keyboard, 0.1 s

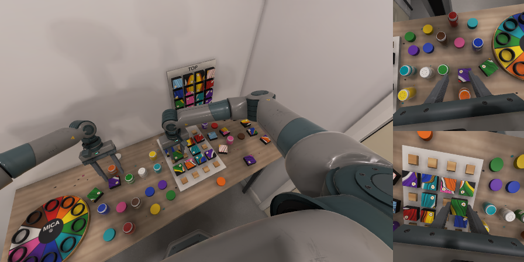R -99 692 417, 0 100 0, -87 0 -49, 49. L -393 696 308, 20 93 -31, -86 1 -51, 62. Base. Camera 1585, 0 77 64, 100 0 0

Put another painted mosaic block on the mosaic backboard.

R> a3 f3 s1 x10 L> a2 f5 s1
